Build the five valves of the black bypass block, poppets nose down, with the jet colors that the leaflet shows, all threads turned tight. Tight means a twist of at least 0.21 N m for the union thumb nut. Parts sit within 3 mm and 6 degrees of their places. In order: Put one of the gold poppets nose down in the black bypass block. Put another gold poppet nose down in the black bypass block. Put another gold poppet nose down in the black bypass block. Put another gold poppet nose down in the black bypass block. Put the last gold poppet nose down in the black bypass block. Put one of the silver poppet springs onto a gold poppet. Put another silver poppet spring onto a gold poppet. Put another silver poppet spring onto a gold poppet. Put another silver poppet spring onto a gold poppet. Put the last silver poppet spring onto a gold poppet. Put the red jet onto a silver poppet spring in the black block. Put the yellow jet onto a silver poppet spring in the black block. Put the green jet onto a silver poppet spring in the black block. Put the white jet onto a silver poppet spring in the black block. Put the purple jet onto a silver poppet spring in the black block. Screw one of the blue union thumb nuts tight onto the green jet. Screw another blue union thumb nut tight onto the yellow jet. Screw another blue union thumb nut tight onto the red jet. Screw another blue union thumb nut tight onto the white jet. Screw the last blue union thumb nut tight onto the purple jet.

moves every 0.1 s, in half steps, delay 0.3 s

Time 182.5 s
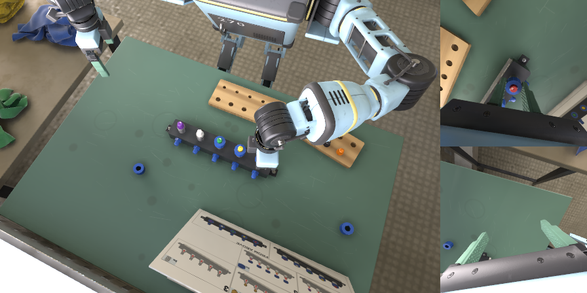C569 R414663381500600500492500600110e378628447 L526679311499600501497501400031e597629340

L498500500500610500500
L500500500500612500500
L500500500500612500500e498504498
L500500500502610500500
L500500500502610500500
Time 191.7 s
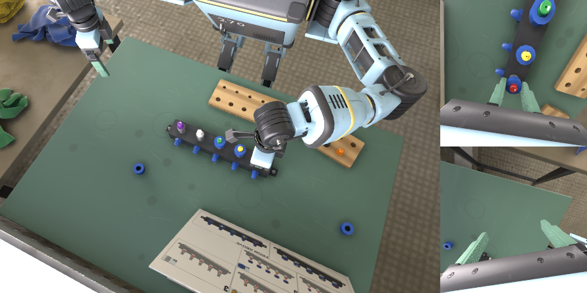C569 R414663381500600500492500600110e378629447 L526680311499600500538501592031e597637339

L500500500500610500500e496500498
L498500500500610500500
L498500500500612500500
L500500500500610500500
L500500500500610500500e496502498
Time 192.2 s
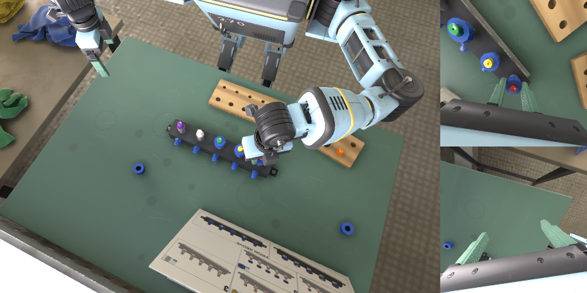C569 R414663381500600500492500600110e378628447 L526680311499600500599501515031e597639338

Re500508496 L500500500500612500500
L498500500500588500500
L498500500500542500500
hold
hold
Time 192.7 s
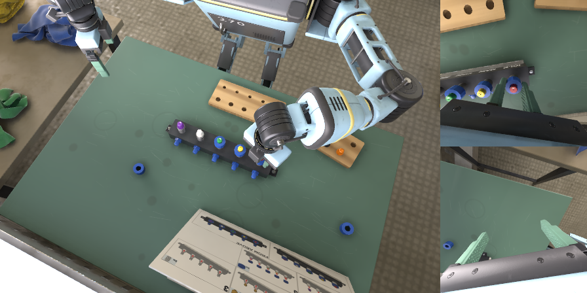C569 R414663381500600500492500600110e378629447 L526680311499600501563501422031e596640338

L500500500500500500511
hold
hold
hold
L500500500500492500500
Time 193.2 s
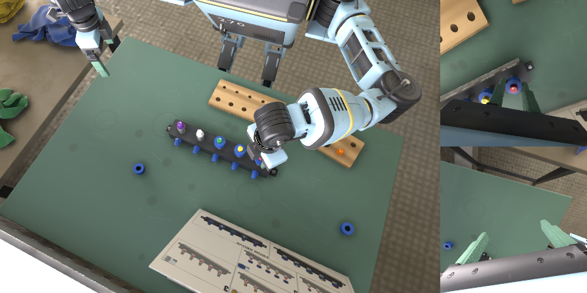C569 R414663381500600500492500600110e378629447 L526680311499600500547501412037e596641338

L500500500500454500500e498490500
L500500500500414500500
L500500500500396500500
L500502500500394500500e500498500
L500500500500392500500
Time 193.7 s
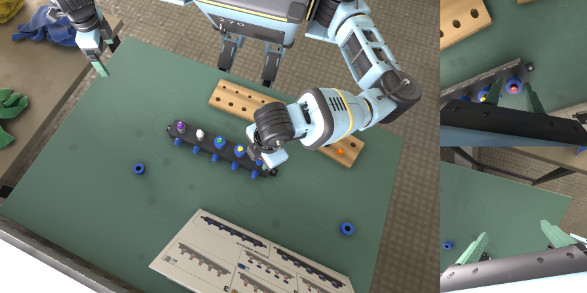C569 R414663381500600500492500600110e378629447 L526680311499600501559501419042e596640338

L500500500500392500500e498492500
L500500500500392500500
L500500500500392500500
L500502500500394500500e500494500
L500500500500392500500
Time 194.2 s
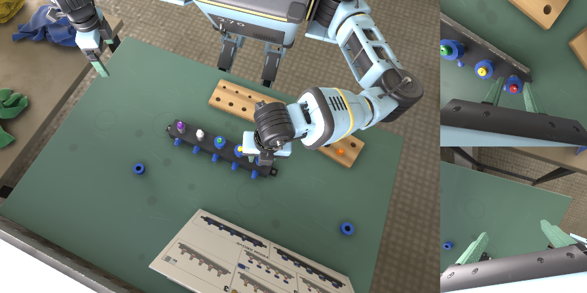C569 R414663381500600500492500600110e378629447 L526680311499600501600501506042e597639338

L500498500500392500500
L500498500500392500500e500488500
L500500500500394498500
L500500500500392500500
L500500500500392500500e504494504
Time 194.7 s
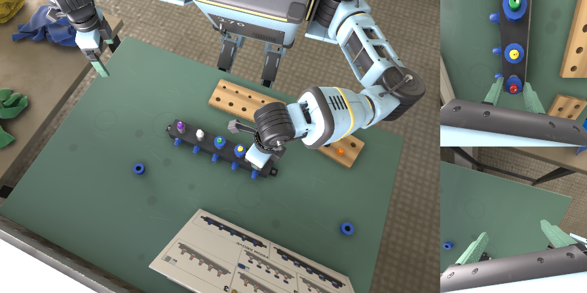C569 R414663381500600500492500600110e378629447 L526680311499600500557500582042e597638338

L502500500500392500500
L500500500500392500500
L500502500500392500500e502494502
L500500500500392500500
L500498500500392500500e500490502
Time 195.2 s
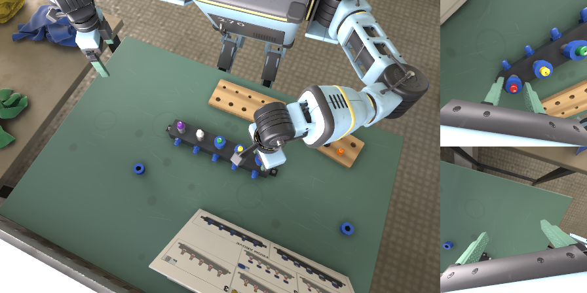C569 R414663381500600500492500600110e378629447 L526680311499600500462499592042e597636339

L500500500500392500500
L500500500500392500500e500490502
L500500500500392500500
L500500500500392500500
L500500500500392500500e500490502
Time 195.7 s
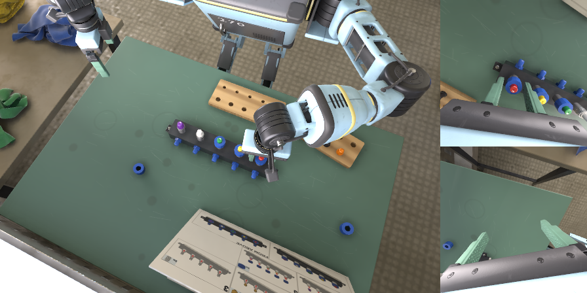C569 R414663381500600500492500600110e378629447 L526680311499600501400499506042e597634339

L500500500500400500500
L500500500500438500500
hold
hold
L500500500500500500480
